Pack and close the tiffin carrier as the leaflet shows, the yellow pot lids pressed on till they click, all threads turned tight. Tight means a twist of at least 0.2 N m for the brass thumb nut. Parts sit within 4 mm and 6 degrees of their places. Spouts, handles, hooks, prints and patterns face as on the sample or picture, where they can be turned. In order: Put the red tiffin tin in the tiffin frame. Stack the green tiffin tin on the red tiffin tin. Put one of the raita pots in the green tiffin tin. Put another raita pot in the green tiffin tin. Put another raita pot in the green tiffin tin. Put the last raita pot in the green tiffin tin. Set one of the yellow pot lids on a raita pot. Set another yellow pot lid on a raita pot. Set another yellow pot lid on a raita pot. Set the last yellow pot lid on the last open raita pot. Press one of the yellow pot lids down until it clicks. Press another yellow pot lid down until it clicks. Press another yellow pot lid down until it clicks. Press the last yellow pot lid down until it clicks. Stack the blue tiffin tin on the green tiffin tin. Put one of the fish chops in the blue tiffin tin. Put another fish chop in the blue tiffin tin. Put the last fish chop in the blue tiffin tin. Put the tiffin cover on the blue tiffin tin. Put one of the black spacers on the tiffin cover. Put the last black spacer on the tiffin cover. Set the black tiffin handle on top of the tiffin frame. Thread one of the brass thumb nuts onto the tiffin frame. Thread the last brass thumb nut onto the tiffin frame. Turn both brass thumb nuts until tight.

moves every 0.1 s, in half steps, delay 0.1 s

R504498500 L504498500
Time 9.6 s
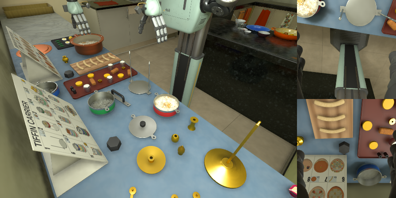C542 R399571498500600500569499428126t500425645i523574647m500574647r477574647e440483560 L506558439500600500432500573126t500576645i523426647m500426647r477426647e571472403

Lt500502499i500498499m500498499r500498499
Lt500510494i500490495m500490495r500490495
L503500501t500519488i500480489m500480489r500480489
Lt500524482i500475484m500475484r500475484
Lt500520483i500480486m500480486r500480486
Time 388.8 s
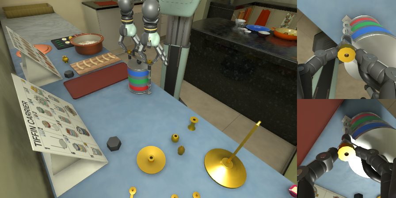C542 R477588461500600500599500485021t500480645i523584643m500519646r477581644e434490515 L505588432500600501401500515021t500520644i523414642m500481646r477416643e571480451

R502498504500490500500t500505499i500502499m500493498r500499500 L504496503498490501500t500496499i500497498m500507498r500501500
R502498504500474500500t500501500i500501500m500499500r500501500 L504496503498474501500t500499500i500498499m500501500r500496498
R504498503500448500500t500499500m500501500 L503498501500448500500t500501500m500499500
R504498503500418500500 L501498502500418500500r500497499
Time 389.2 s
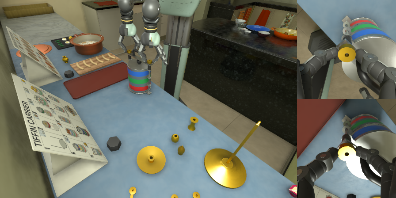C542 R477588461500600500600500499023t500479645i523585643m500520647r477581644e434489515 L505588432499600500400499501023t500521645i523415643m500481646r477418643e572480450

R503498501498398501500t500499500m500501500e512478496 L502498504500398500500t500501499m500499499
R504498500498390501500t500498500r500501499 L504500503500392500500t500501500
R504498500500390500500t500497500i500503498m500503500r500503498 L505500502500392500500t500502500m500499500
R503498501500390500500t500496500 L504500503499390498500m500499500
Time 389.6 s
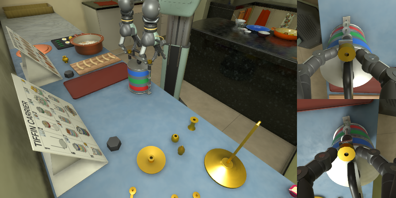C542 R477588462500600500573500569026t500477645i523585643m500521647r477582644e435485515 L505588432499600500427499432026t500523644i523414642m500479646r477415642e574486447

R501496502500392500500t500497499i500502499m500502499e512482496 L503498501499390498500
R502498504500392500500t500499500i500508495m500501500r500509494 L502498504500390500500i500497498r500497498e497520495
R504498503498414501500i500510493r500512492 L504498503500414500500i500494496m500499500r500493496e496506500
R503498501498460501500i500507495r500512491 L504500503500460500500t500501500i500490493r500488492
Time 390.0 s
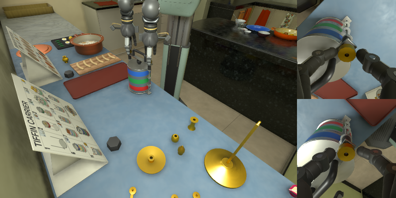C542 R477588461500600500495500600031t500474645i523592638m500523646r477590639e438481514 L505588432500600500505500400028t500524645i523412641m500478646r477413641e575492445

R501498502500490500500r500511492 Li500493495r500488492
Ri500504496r500508494 Li500490492m500499500r500491493
Ri500504496 Li500492493r500493494
R504498503500502500500t500504500i500507494m500497500r500502498 L503498501500502500500t500497500i500492493m500502500r500494495
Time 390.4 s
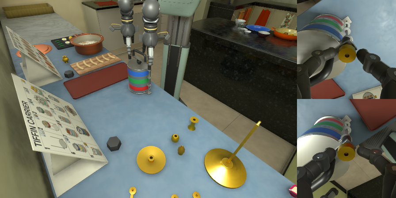C542 R477588461500600500491500600031t500475645i523596635m500524647r477602630e438481515 L505588432500600500509500400030t500525645i523402633m500477646r477401633e575492445

R504498503500506500500t500506500m500495500 L503498501500504500500t500496500m500504500
R503498501500514500500m500495500 L501498502500512500500
R503500501500524500500t500501500m500499500 L502498504500526500500t500496500m500504500
R502500504500548500500t500504498i500500499m500495498r500502498 L502498504500550500500t500499500m500501500
